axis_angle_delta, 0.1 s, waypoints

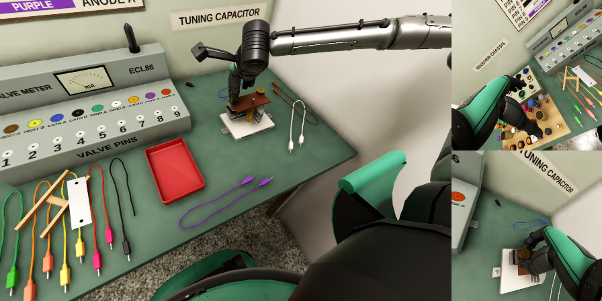R 506 -285 902, -1 1 -100, 88 -47 -1, 18, tips 16 31 124, 24 64 125, 6 64 125, -10 41 57, -21 41 52. L 320 377 1071, 0 0 -100, -100 0 0, 96, tips 15 12 123, 21 -106 124, 4 -106 125, -13 -107 122, -28 -104 102. Base. Head -28 47. Camera 134 -38 1259, 49 -32 -82, -46 -89 7

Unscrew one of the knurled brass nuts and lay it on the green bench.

right position: -0.1 0.0 0.1; rotation: 0.01 -0.02 1.00 29.0; gripper: 0.5; thumb: 0.1 1.2 -0.3; index: -0.1 -0.6 -0.2; middle: 0.0 -0.5 -0.2; ring: 0.0 0.1 -0.1; little: 0.0 0.0 0.0
left position: 0.1 0.1 0.0
base: 0.0 0.0 0.0
